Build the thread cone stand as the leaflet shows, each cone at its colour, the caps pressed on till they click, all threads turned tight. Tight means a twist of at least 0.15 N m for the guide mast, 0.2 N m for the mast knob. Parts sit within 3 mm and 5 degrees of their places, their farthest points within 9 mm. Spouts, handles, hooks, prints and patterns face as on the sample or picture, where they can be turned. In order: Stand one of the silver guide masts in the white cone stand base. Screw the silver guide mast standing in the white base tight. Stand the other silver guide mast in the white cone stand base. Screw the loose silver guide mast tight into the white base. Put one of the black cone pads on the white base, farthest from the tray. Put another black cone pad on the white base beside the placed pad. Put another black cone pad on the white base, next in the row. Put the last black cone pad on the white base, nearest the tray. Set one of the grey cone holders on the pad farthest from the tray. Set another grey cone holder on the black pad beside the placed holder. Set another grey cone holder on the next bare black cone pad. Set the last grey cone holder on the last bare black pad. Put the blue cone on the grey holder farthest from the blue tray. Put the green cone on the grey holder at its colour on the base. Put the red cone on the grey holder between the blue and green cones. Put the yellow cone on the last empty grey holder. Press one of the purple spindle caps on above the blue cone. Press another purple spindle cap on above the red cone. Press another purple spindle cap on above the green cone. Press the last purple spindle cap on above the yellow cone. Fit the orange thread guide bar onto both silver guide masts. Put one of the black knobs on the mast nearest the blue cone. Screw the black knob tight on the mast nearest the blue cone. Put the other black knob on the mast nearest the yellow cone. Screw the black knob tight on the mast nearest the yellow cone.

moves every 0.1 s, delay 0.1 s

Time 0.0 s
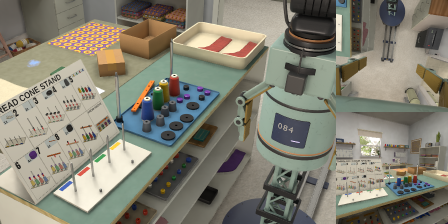C533 R563633414500600500586500450176e599477501

hold
B496500500
B487500500
B474500500
B461500500
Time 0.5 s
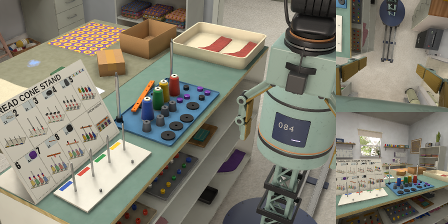C533 R564633416500600501586500450176e600477502

B450499500
B443499500
B439500500
B439500500
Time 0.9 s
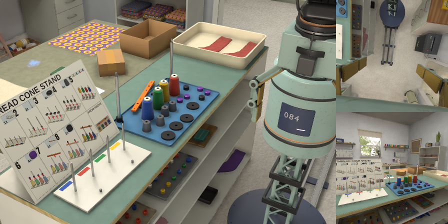C533 R573633432500600501586500450176e609477519

B442500500
B448500500
B457499500
B468499500
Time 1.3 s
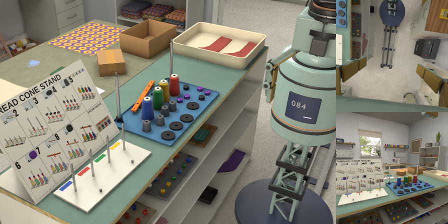C533 R587633455500600500586500450176e621477540

B481500500
hold
hold
hold
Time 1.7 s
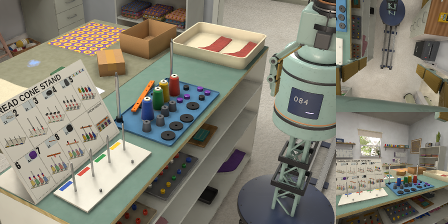C533 R590633461500600499586500450176e626477549

hold
hold
hold
hold
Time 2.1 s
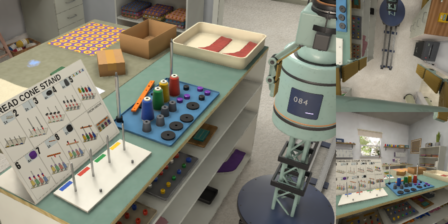C533 R590633461500600500586500450176e626477548

R497498508500499500460
R493497517500497500460
R488498530500495500460
R484502540500493500460
R481504547500492500460
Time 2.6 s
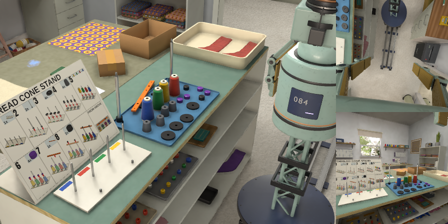C533 R588632466500600500588500452155e625475553

R480505551501492500460
R480506552501492501460
R479507552501492501460
R479506553502491501460
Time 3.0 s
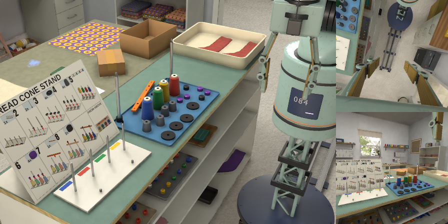C533 R579635488501600498593499464090e624471565

R479507553502491501460
R479508552502491501500
R479508553503492501500
R479508552503492501500
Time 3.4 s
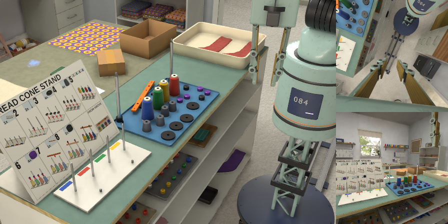C533 R571638510501600498597498476035e622469576

R480508551503492501500
R479507553502491502500
R478508552502491502500
R479508553503491501500
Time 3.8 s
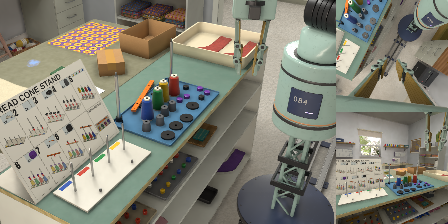C533 R562641532501600498599499489036e620467584

R479508553503492501500
R479508552503492502500
R479508553503491502500
R478508552503491502500
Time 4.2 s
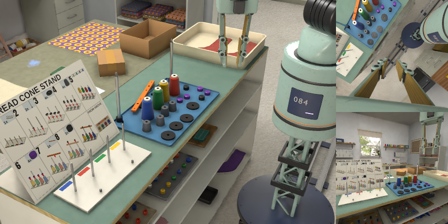C533 R553644553501600497600499501036e616467592

R478508552503491501500
R480508553504492501500
R479508553504492501500
R479508552503491502500
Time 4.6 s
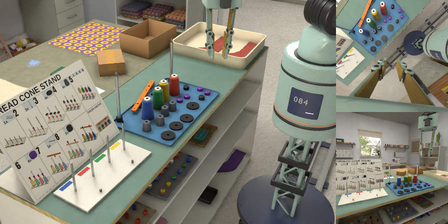C533 R544647575501600497599499514035e610468599

R478508553503491502500
R479508553504492501500
R479509552504492501500
R478509552503491501500
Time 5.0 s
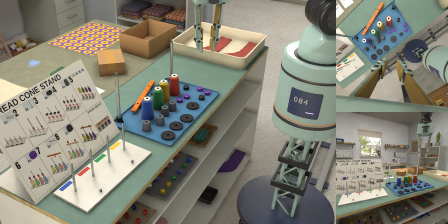C533 R536651597501600497596500526035e603470607

R478508553503491501500
R478508553503492501500
R478508553503492501500
R479508553503491501500
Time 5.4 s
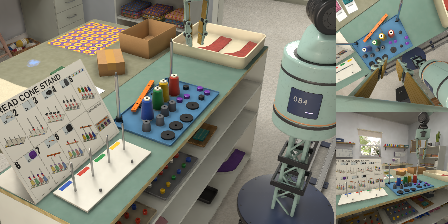C533 R528654616501600497593500537035e594473616

R478509553503491501500
R479509552503491501500
R478509553503492501500
R478510553503492501500
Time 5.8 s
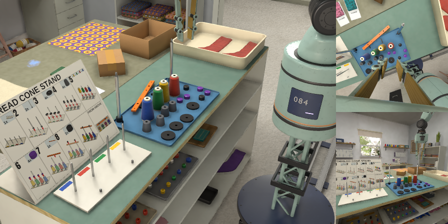C533 R518658640501600497587501550035e585477628

R478511553503491501500
R479512552503491501500
R479513551503492501500
R481514545503493501500
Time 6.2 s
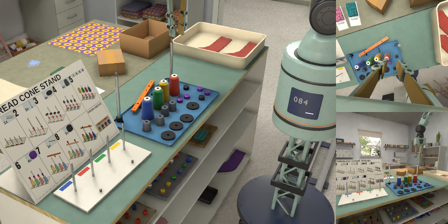C533 R511661659501600497581501559035e576483640

R484514538503494501500
R489512526502496501500
R492510515502498501500
R496508507502499501500
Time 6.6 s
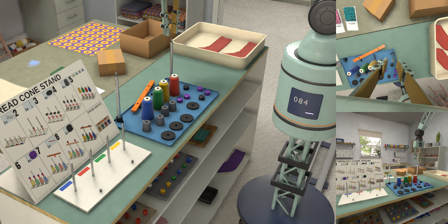C533 R504667677501600498574501567036e569489649

R498505502
hold
hold
hold
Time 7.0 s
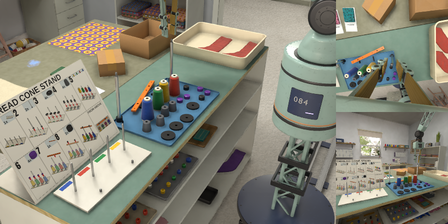C533 R502670679500600499573500568035e567491651

hold
R502501498
R504503496
R504507496
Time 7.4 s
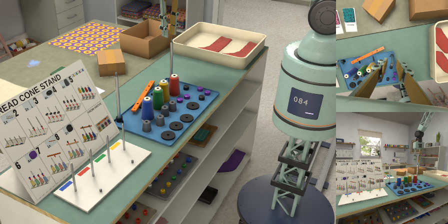C533 R503670679500600500573500568035e568491650

R503512496
R502525498
R502536499
R500537500
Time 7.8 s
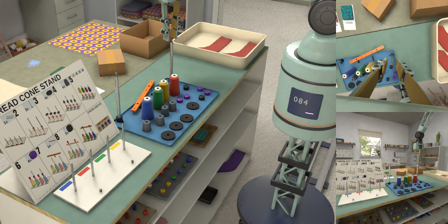C533 R504675677500600500573500568036e565493651

R500528500
R500518500
R500514500
R500508500
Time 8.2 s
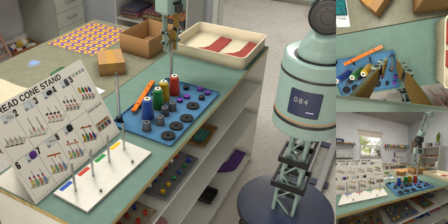C533 R504688677500600500573500568035e556500655

R501504499
R500502500
hold
hold
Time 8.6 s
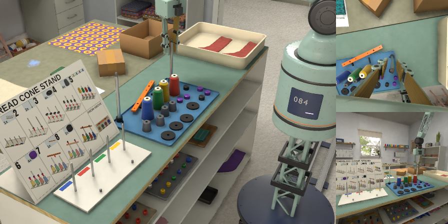C533 R504690677500600500573500568035e555501655

hold
R500500500500500500465
hold
hold
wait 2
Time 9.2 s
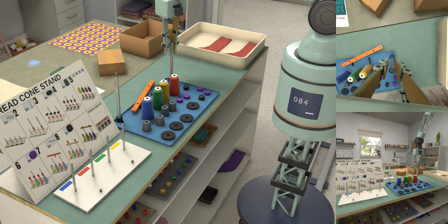C533 R504690677500600500573500568026e555501655

hold
hold
hold
hold
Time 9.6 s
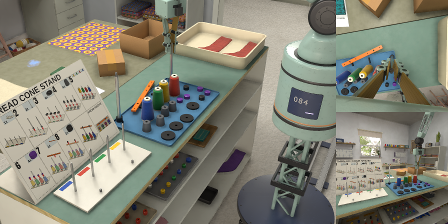C533 R504690677500600500573500568012e555501655

hold
R500490500
R500478499
R501463496500499500500
R499454491500498500500
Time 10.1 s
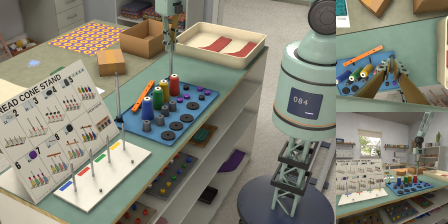C533 R504686677500600500573500568012e558499654

R499451481500497499500
R498453471500496499500
R497460460500494499500
R497468451499492499500
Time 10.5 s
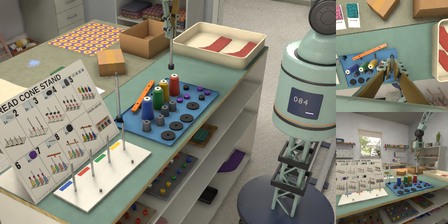C533 R504667670499600501571500571012e570488644

R495479445499491499500
R493487443498491500500
R493493441498491500500
R493497441498490500500
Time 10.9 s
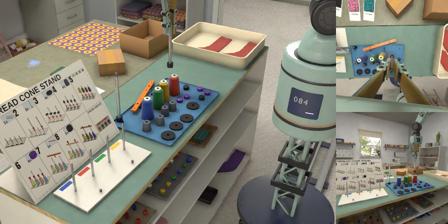C533 R502657652500600502563498578012e576482630

R492502440498490500500
R490505441497491499500
R489506441497491500500
R488507442498490500500
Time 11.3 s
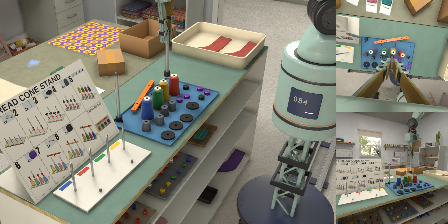C533 R499657624500600502551498586012e574482618

R488507441498490500500
R486507441498491500500
R485508442497491500500
R485508442497490501500
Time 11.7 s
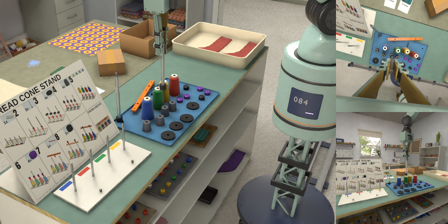C533 R494659600501600502538498592012e569485605

R484508442498490501500
R483507442498491501500
R482507442498491500500
R481508443498490500500
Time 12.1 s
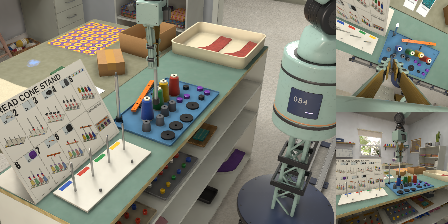C533 R488662580501600502527498596012e564489592

R479508443498490501500
R479508444498491501500
R478507444497491501500
R477508445497491501500
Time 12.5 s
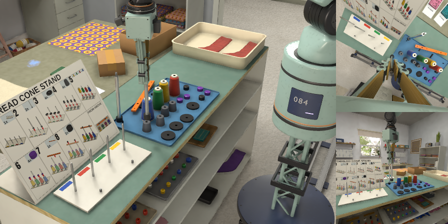C533 R479665554501600502512498599012e557497579

R476508445498490501500
R475508445498490501500
R474509445498491502500
R474510446498491502500
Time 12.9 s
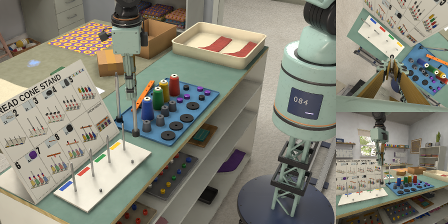C533 R470667531501600502499498600012e550506567

R473511447498490502500
R472512448498490501500
R471514448498491501500
R471516450498491502500
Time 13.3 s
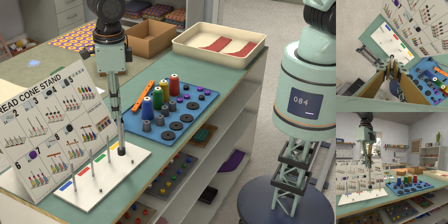C533 R459671509502600502485499599012e543519554

R474518456498492502500
R479519465498494502500
R486518477498496502500
R492515487
